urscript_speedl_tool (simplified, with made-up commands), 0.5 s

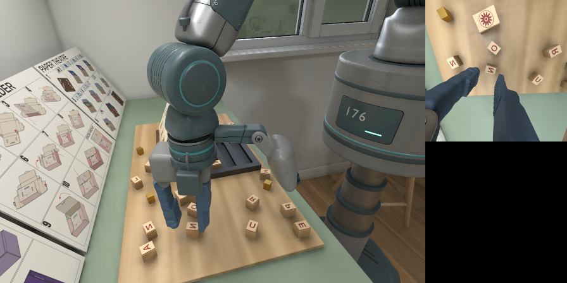R -35 317 268, 0 100 -1, 100 0 -10, 34. Base. Camera 381, -2 51 86, 100 4 0

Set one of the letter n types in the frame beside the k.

speedl(in_tool([0.003, -0.010, 0.061, 0.00, 0.00, 0.00]), a=5)
rq_move(159)
set_base([0.000, 0.000, 0.000])
